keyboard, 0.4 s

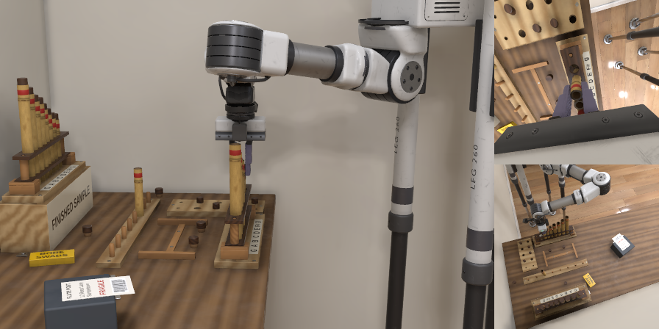R -16 410 1599, 0 100 1, 100 0 -7, 19. Base. Camera 1308, 0 24 97, 100 1 0

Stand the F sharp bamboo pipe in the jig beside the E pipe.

> f19 s1 x3
